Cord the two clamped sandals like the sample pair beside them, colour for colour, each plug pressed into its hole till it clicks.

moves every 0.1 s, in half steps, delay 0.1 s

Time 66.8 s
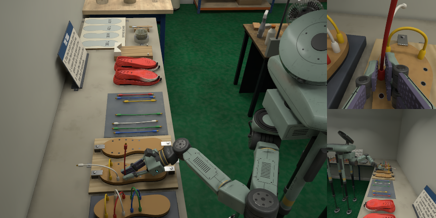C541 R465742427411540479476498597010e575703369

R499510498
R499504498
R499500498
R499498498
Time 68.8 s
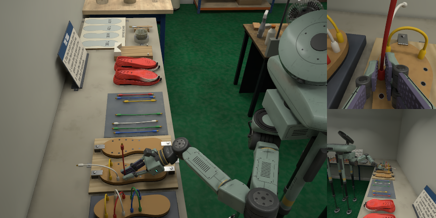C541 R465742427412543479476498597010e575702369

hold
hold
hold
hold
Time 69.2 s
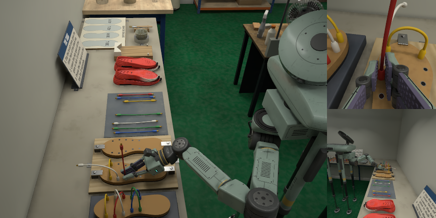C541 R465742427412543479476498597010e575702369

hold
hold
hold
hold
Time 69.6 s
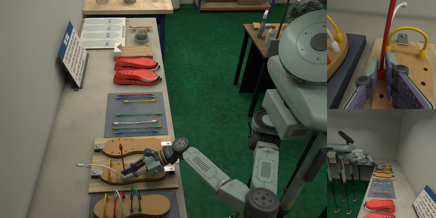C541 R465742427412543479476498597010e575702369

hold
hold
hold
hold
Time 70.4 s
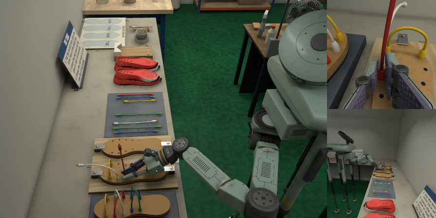C541 R465742427412542479476498597010e575702369

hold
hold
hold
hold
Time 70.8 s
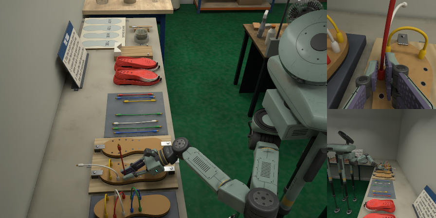C541 R465742427412542479476498597010e575702369

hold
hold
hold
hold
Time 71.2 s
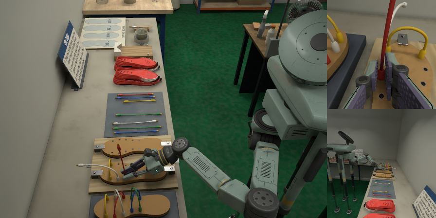C541 R465742427412542479476498597010e575702369

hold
R501498498500500500510
hold
hold
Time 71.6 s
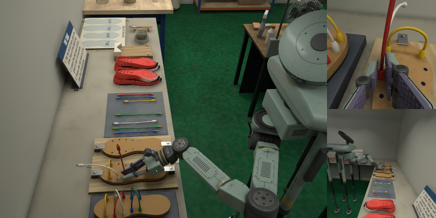C541 R465742426412543479476497597014e575702369

R501500502
R505498505
R517494508501500496500
R530486510504498493500
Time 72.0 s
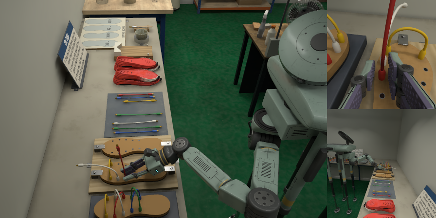C541 R466742427412543479476498597020e576701369

R543476513510496491500
R544468515524490495500
R526460511544478510500
R510456507562466522505
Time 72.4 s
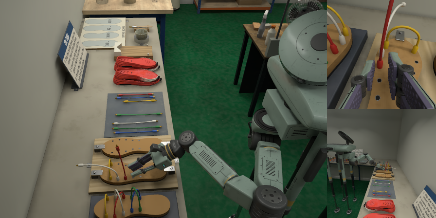C541 R475736430415548480470485594020e580701368

R501458504573462530500e491580496
R499460504580460534500
R501464504582462533500
R504466505582464535500
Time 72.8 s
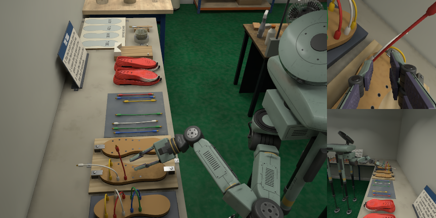C541 R475727431410540480457432559025e577721368

R501466504582466535500
R499466504584470535500
R497466503586474534500
R496464501587478536500e482602547
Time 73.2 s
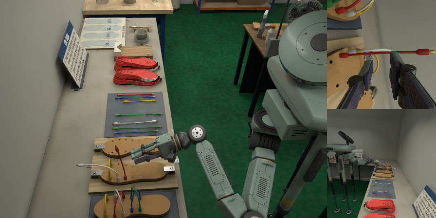C541 R476719432406528480472404495025e572745375

R494464502585480537500e478592554
R492464502587480536500e470588564
R492466500587480536500e465580570
R492474500587482536500e471576575
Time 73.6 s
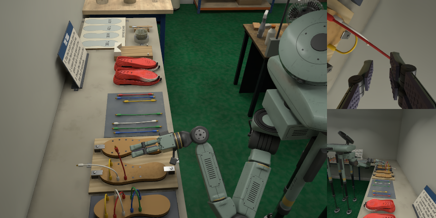C541 R474711432403516480501425434025e566764388

R490488501582486533500e482578578
R488498501570490528500e495568572
R490504503548494522500e504550553
R494504502529496515500
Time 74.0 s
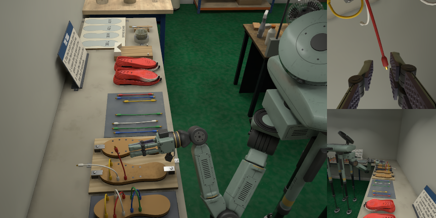C541 R472709432403506477521475405025e564778402

R498504501512498507500
hold
hold
hold
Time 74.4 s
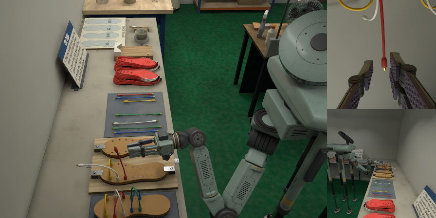C541 R472710432403504476523484404025e564780404

R486500494502500501500
R470500488505500503500
R460502484505500503500
R459502487505500503500
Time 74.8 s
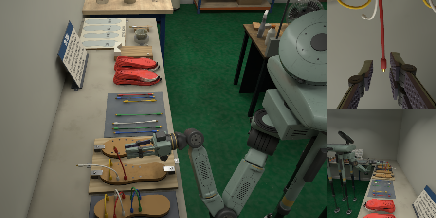C541 R468710430403503476524487404025e563780405

R466502489
R477502492
R489500497
hold
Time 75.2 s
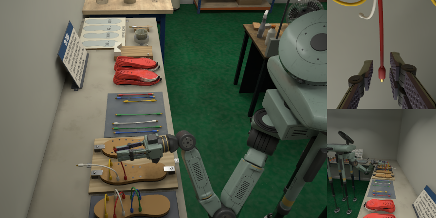C541 R461710428403503476524489403025e562779405

hold
R500500500500500500474
hold
hold
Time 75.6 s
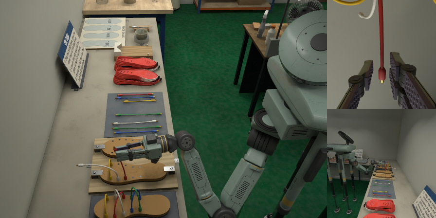C541 R461710428403503476524489403020e562779405

hold
hold
hold
hold
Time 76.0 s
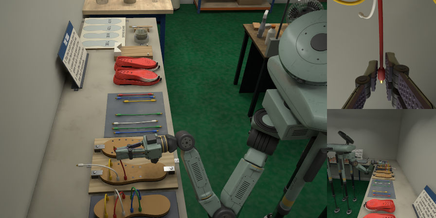C541 R461710428403503476524489403011e562779405

hold
hold
hold
R497504505486500494500e498486484
R494508510469500486500
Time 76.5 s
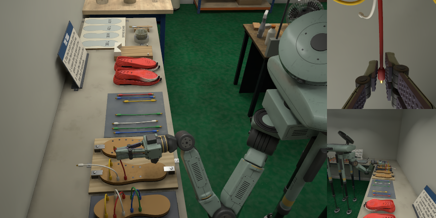C541 R461710428403503476523485404011e562778403

R490512517446500478500
R489516526430502472500e479438454
R489520534420502466500e473420447
R491522536419504464500e468412453
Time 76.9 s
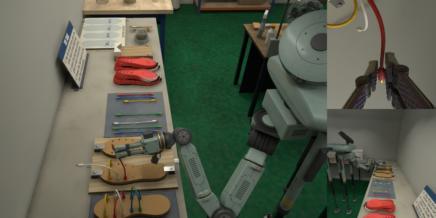C541 R458714434404510473515438423011e558766394

R494524537416506461500
R496524537418510460500
R496524537418512460500
R497524532420512460500e466400482
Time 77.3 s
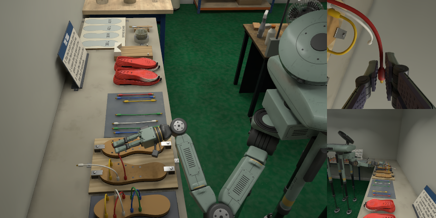C541 R457719442407519469488404476011e550746387

R498524523422514459500e473396485
R499522519422516459500
R498520515424520457500
R494520510426520456500
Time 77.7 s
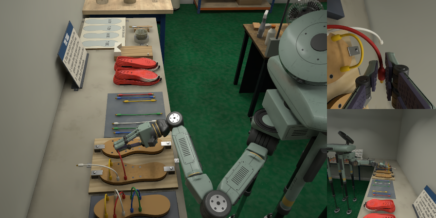C541 R457724446411529466459416535011e545724385

R495522505426522456500
R496524501426524458500
R495526495426528456500e502410508
R492528492432526457500
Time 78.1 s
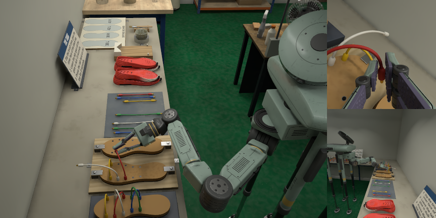C541 R455729446415537462450465579011e544705386

R492532492447522465500
R494536493462516475500
R499532496482508486500
R504524501494504493500
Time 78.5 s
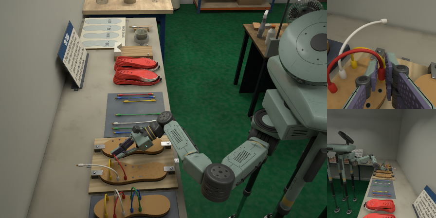C541 R454736445418542460457500590011e543697388

hold
hold
R500500500
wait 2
R502504499
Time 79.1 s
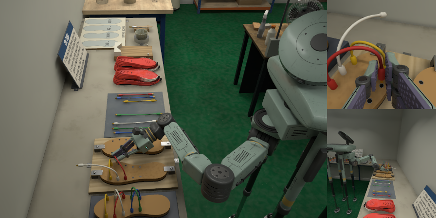C541 R455738445418543461457501590011e543698388

R502510499
R502510499
R500510500
R500508500
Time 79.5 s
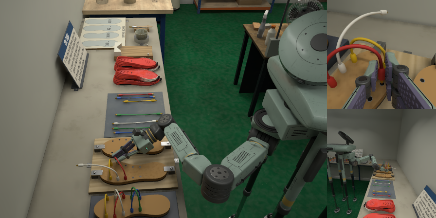C541 R455740445418543461457501590011e543699388

R501508502
R504506501
R507506502500500500500
R509506504
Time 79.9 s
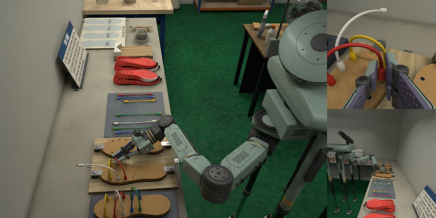C541 R455740445418541461457501590011e543699388

R509508504
hold
R502508499
R500506500
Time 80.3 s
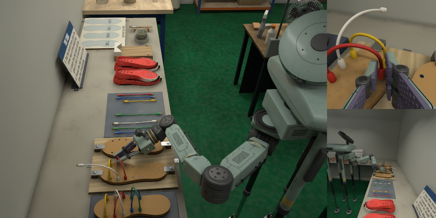C541 R456741446418541461457500590011e543700388

R500506500
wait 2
R500508500
R502512501
R502516501
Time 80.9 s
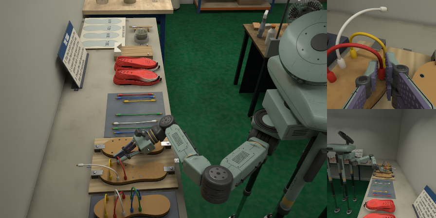C541 R456741446418541461457500590011e543700388

R500520500
R500524500
R500526500
hold
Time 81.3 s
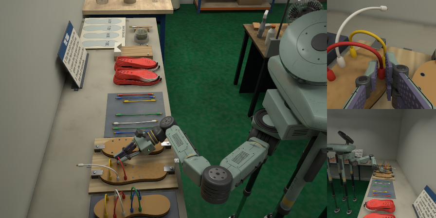C541 R456743446417540461457500590011e542701388

hold
R500512500
R500504500
R500502500
R500498500
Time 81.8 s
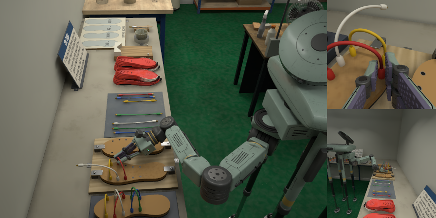C541 R456743446418541461457501590011e542701388

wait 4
R501496502
hold
hold
R502496501500500500510
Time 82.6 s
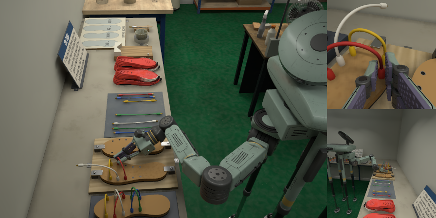C541 R456743446418542461457501590011e542700388

R502496499500500500509
hold
R500502500
hold
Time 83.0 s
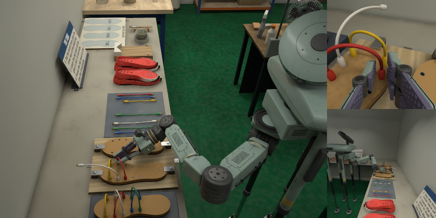C541 R457742446418542461457501590020e543700388

hold
R507498502501500498500
R519492507503500495500
R530482510510496491500
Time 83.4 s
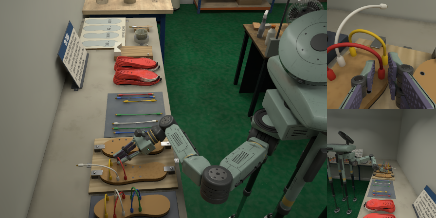C541 R457742446419544461457501590020e543700388

R534470509522490490500
R526456503539480491500e508506492
R509446493557464497500e502518493
R492444488571450501506e492534500
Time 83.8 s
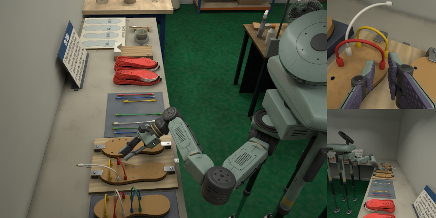C541 R463734448426557464447484583020e544701386

R486452487575442500500e490512507
R484460488570438499500e496468509
R482460488568436500500e498464509
R470468483566432498500e494468514
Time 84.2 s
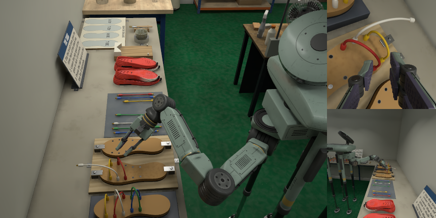C541 R461723445441575471420450534026e543699388

R454478476561426495500e480482524
R440484471554420493500e463494539
R431490469552418492500e463482546
R426492467549418490500e461478553
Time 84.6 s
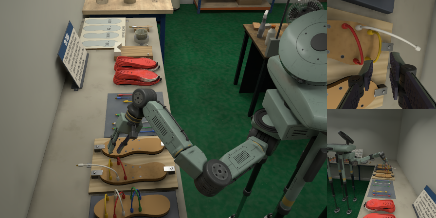C541 R450719440459589479419454463026e536695396

R428490464547420491500e456492558
R429498468543422490500e452498567
R434508471536428488500e453496577
R444514478526440489500
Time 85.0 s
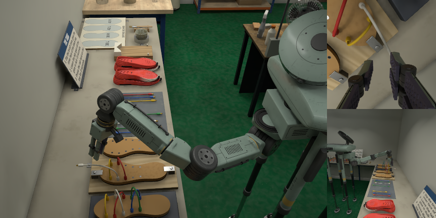C541 R434718433477597493455483412026e526693411

R456516483518452491500
R470514488509468495500
R485508492501484498500
R495502497498496501500
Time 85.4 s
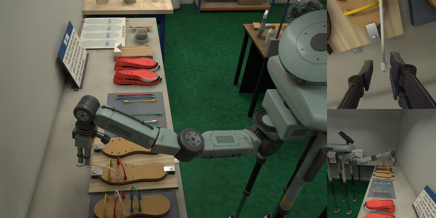C541 R426721430485599500485497401026e520692425

hold
R499500498
R498506499500500500500
R494524500
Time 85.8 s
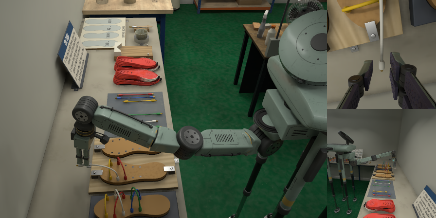C541 R426721429485599499485497401026e520692425

R492540500500498500500
R491542498
R495530497
R498516499
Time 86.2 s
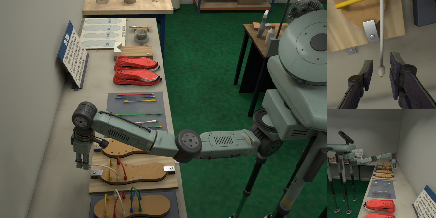C541 R424728429485599499486497401026e519697423

hold
hold
R501498502500500500474
hold
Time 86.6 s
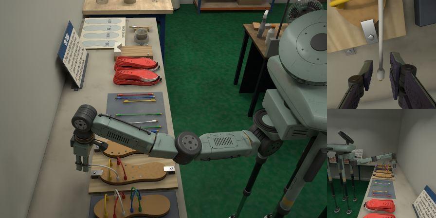C541 R424730429485599499486497401026e519697423

R500500500
hold
hold
hold
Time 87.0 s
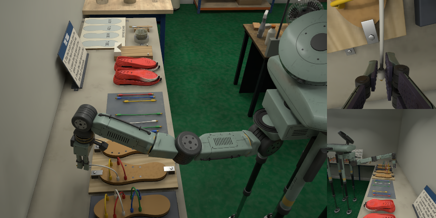C541 R424730429485599499486497401011e519697423

hold
hold
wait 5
R500502500
hold
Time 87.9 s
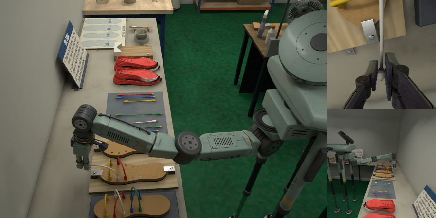C541 R424730429485599499486497401011e519697423

hold
hold
R511484501497514505500
R522466504494530510500
